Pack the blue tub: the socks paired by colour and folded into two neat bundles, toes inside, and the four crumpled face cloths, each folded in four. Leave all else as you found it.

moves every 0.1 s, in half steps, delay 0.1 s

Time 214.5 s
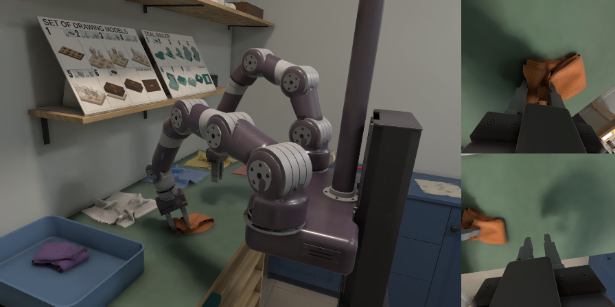C517 R494621549500600500538500593026e525506524 L466648504531594512589467532037e478542462

L506498500500500498496
L506498500502500498500
L506498500502500496496
L506496500
L504498500502500498496
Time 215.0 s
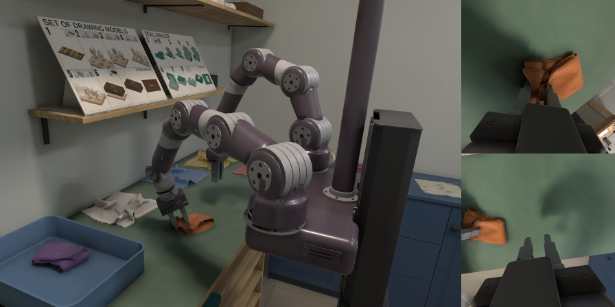C517 R494621549500600500538500593026e525506524 L467648504534593512588464532030e478542462

L504498500
L504498498500500498496
hold
L502500498500500500496
hold
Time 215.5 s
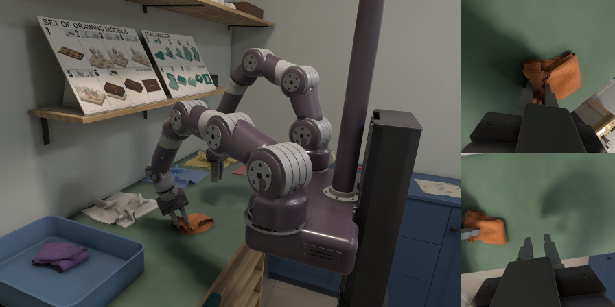C517 R494621549500600500538500593026e525506524 L467648504535593512587463532020e477542462

L502498498500500500496
hold
L500500498500500500496
hold
hold
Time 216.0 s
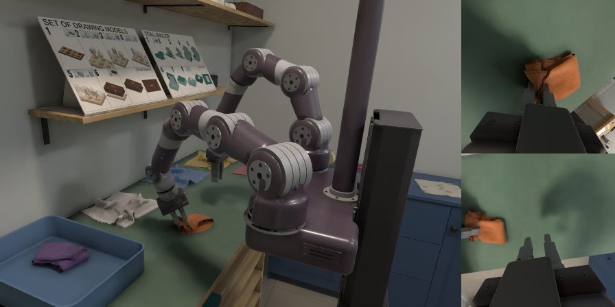C517 R494621549500600500538500593026e525506524 L467648504535593512587463532017e477542462

hold
L502498498502500502496
hold
L502500498500500500506
L500500498
L500498498500500500504
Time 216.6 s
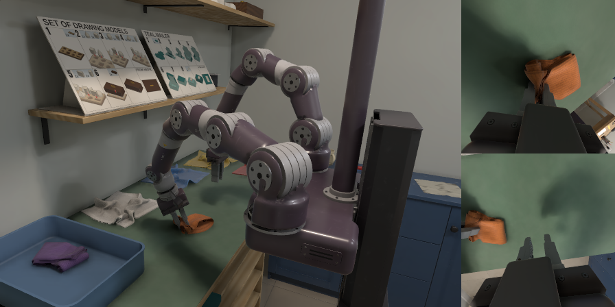C517 R494621549500600500538500593026e525506524 L467648504535593513587463532016e477542462

L504492498500500502500
L508484501498500504504
L512472505498500506500
L517458507498500506500
L518448503497502508500
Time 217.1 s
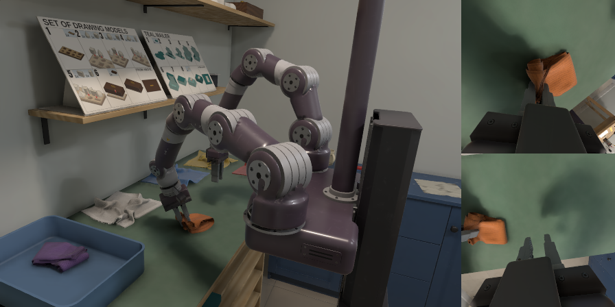C517 R494621549500600500538500593026e525506524 L470642506531594512589467532014e481535463

L518444497495504510500
L516438493495504510500
L515434489497506510500
L515436487495508512500
L513436489495508514500
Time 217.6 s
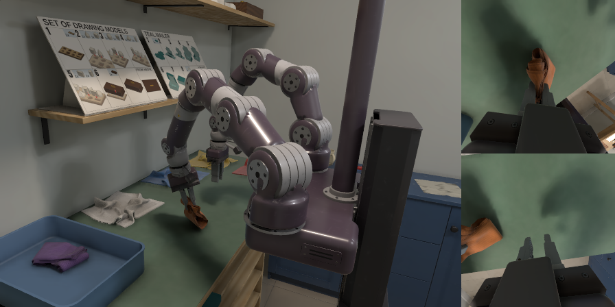C517 R494621549500600500538500593026e525506524 L474625504521598507593478529014e489518461

L503438484497510512500
L494442476497516508500
L483446461496522506500
L472446446498524506504
L465448432498522506500
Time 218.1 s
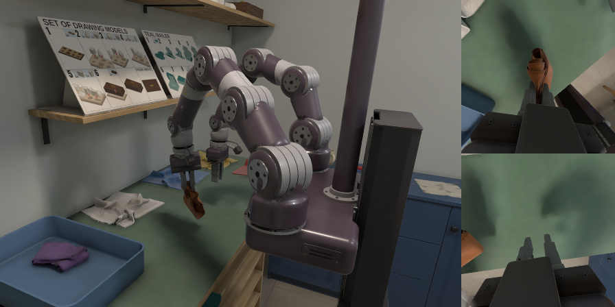C517 R494621549500600500538500593026e525506524 L471610496512599503598487514014e493505453

L458452423498522506500
L456460419498522506500
L456470419496522506500
L454482421496524506500
L453492425498526504500
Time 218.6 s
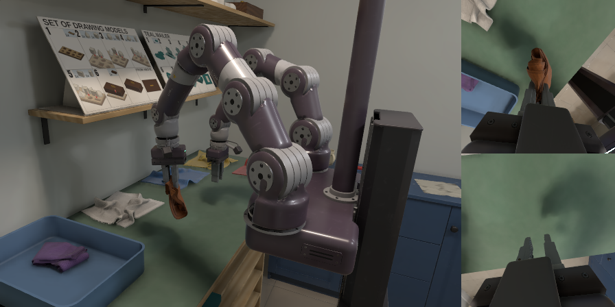C517 R494621549500600500538500593026e525506524 L459600476507600500600493494014e491496440

L451496425500526502500
L444498422500526502500
L440500420498526502500
L440500422498526502500
L445500428500528502500
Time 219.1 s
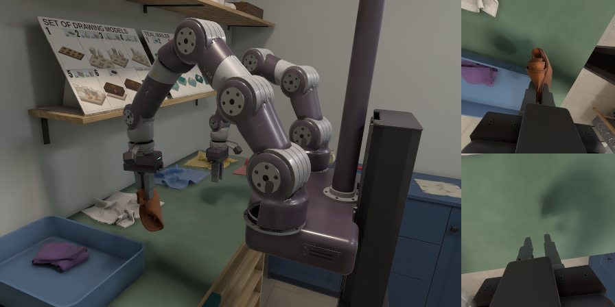C517 R494621549500600500538500593026e525506524 L444600455505600498595494470014e484495430

L451500433500528502500
L462500443498524500500
L474502452498520500500
L485516459498516498500
L491534465496512494500
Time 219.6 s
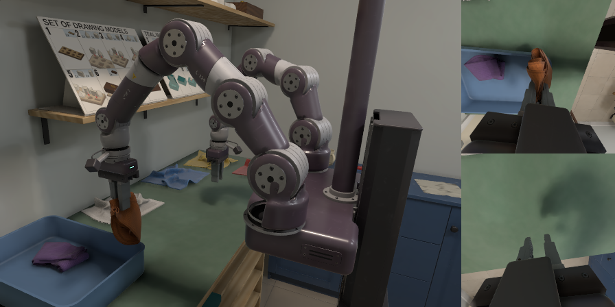C517 R494621549500600500538500593026e525506524 L434602441505600497587494451014e479497423

L494548470496510494500
L494556476496508494500
L497556484498506494500
L499552490498506494500
L500546496497504492500
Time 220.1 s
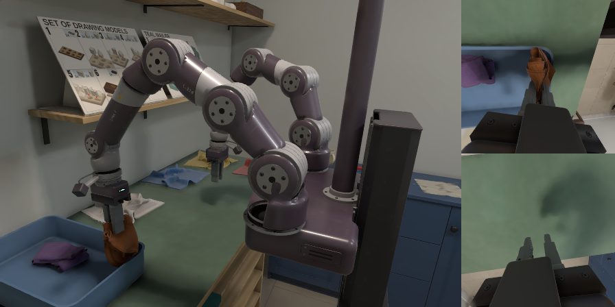C517 R494621549500600500538500593026e525506524 L433617435512599493583486445014e470508424

L496542500499502492500
L490538503501502492500
L486536505502500494500
L482534507502500496500
L478532508502500498500
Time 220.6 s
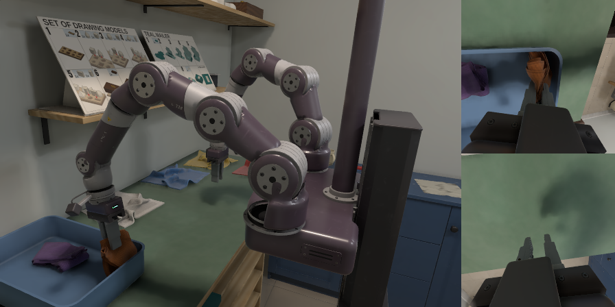C517 R494621549500600500538500593026e525506524 L429628437519598493581480444013e462520426

L477530510502500498500
L473530512
L473530512504500500500
L473528510
L473528510504500502500
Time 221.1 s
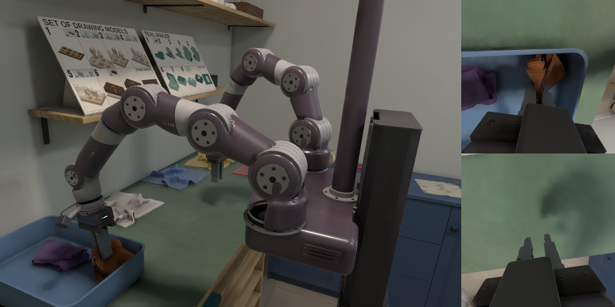C517 R494621549500600500538500593026e525506524 L422637440521598495581480444013e457532427

L473528510
L475526510502500502500
L477524510502500502500
L482520507502502504500
L490514505
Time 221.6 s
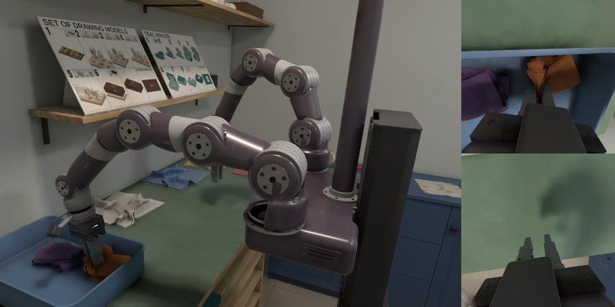C517 R494621549500600500538500593026e525506524 L414644442519598497581482444013e454543428

L496508502502500502500
hold
hold
hold
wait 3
L502498498500500500527
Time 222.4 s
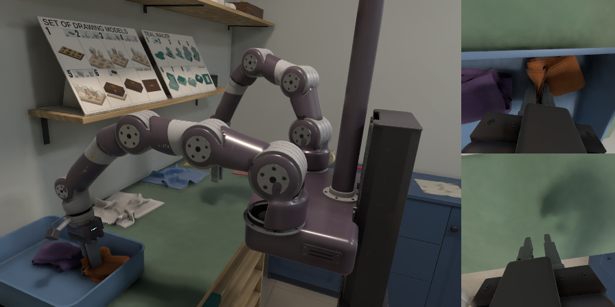C517 R494621549500600500538500593026e525506524 L414645443519598497581483444014e454545427

L500498500500500502500
L498498500502500504500
L496494502504500506500
L494490504505500508500
L492490505505500508500
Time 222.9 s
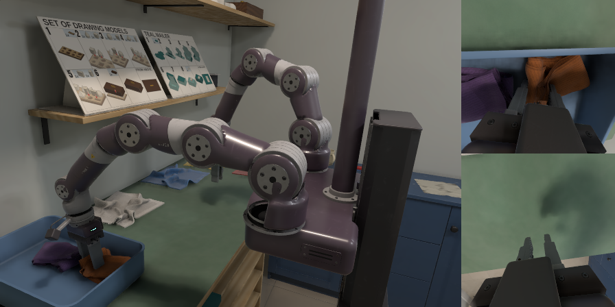C517 R494621549500600500538500593026e525506524 L413644443516599499582487444041e455542427

L490490507507500510500
L487488509509498517500
L487486509512498523500
L483484509512498523500
L481486511510498521500
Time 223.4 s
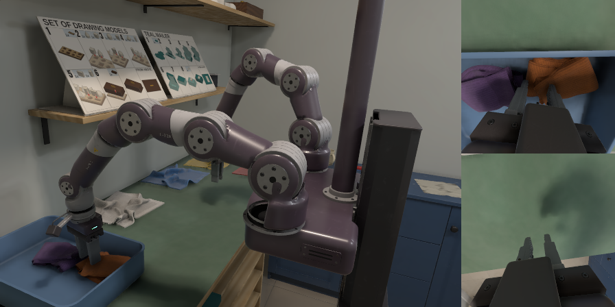C517 R494621549500600500538500593026e525506524 L409642446501600507583504444041e456535426

L479490512507498518500
L479492512505500514500
L485488509503498510500
L494480502500496506500
L502464498496496504500
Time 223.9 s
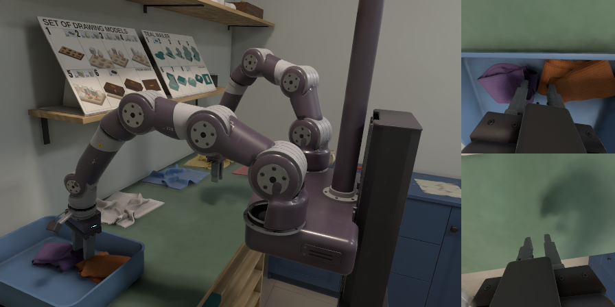C517 R494621549500600500538500593026e525506524 L404639449487598512583517446041e458532427

L506452498496496502500
L510448495496492500500
L517452491496488496500
L529452488495486492500
L539452483495486490500
